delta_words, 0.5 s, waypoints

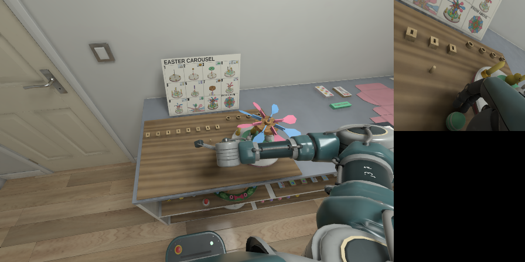R 118 587 323, 1 100 0, 36 0 93, 39, tips 15 20 125, 24 74 126, 6 74 125, -10 40 66, -21 39 59. Base. Camera 618, 0 79 62, 100 0 0

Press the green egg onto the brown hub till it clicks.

R right 0 close 31t500511500i500488500m500491500r500500500l500500500 B500500500
